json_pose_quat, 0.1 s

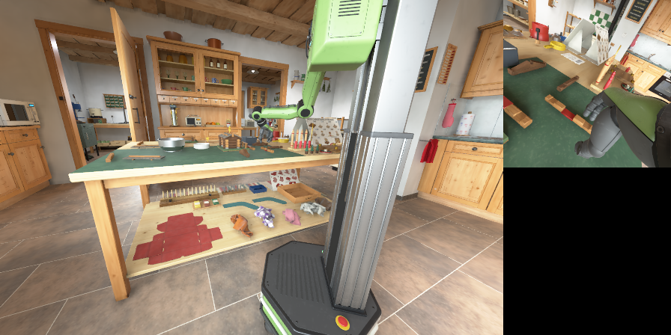R 340 -503 847, 12 -16 -98, -71 -71 3, 50, tips 15 15 124, 23 79 126, 6 79 125, -10 40 66. Base. Camera 188 704 988, 19 -94 -27, -98 -21 2
{"arm": {"position": [0.340, -0.503, 0.847], "rotation": [0.052, 0.920, -0.379, 0.089], "gripper": 0.050, "thumb": [0.015, 0.015, 0.124], "index": [0.023, 0.079, 0.126], "middle": [0.006, 0.079, 0.125], "ring": [-0.010, 0.040, 0.066]}, "base": [0.000, 0.000, 0.000]}

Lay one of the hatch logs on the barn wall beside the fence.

{"arm": {"position": [0.324, -0.533, 0.848], "rotation": [0.091, 0.888, -0.435, 0.115], "thumb": [0.015, 0.014, 0.124], "index": [0.023, 0.079, 0.125]}}
